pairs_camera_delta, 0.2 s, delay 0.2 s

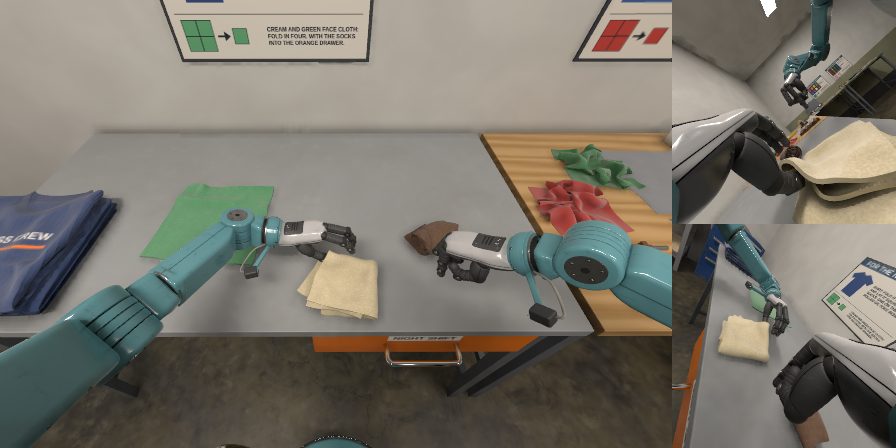R 202 90 541, -16 54 82, -75 -61 26, 0, tips 21 44 80, 17 47 124, 6 44 74. L 9 65 633, 71 47 53, -71 46 53, 46, tips 15 -16 124, 21 -77 125, 4 -77 125. Base. Head 0 49. Camera 1398, 0 -66 -75

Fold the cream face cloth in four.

R: position x=+0 y=+0 z=+0 thumb thumb_x=+0 thumb_y=+1 thumb_z=+0 index index_x=+0 index_y=+1 index_z=+0 middle middle_x=+0 middle_y=+0 middle_z=+0 | L: position x=-5 y=+15 z=-11 rotation rx=+0.1 ry=+0.9 rz=+0.9 grip=-1 thumb thumb_x=+0 thumb_y=+0 thumb_z=+0 index index_x=+0 index_y=+0 index_z=+0 middle middle_x=+0 middle_y=+0 middle_z=+0 | base forward=+0 left=+0 turn_left=+0.0
